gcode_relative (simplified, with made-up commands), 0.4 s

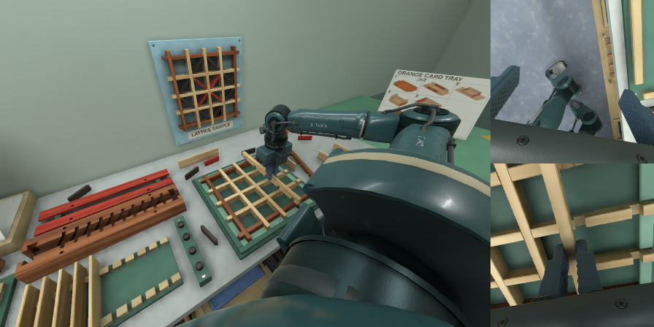R 321 -488 72, 0 0 -100, -27 -96 0, 11. L 309 387 146, 0 0 -100, 72 -69 0, 110. Base. Head -50 38. Camera 85 -66 493, 51 -60 -62, -77 -64 0

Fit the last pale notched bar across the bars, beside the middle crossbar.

T1 G91 G1 X-1.4 Y1.5 Z-4.7 A-0.2 B-0.1 C-0.3 S0.0
